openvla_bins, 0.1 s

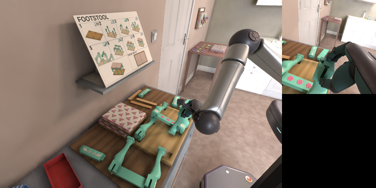R 224 86 703, -23 38 90, 57 -69 44, 36, tips 16 18 124, 23 69 125, 7 69 126, -10 43 56, -22 42 51. Base. Camera 659, 1 -84 -55

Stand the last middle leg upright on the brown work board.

128 127 127 127 131 131 56 128 128 128 128 128 128 128 128 128 128 128 128 128 128 128 128 128 128
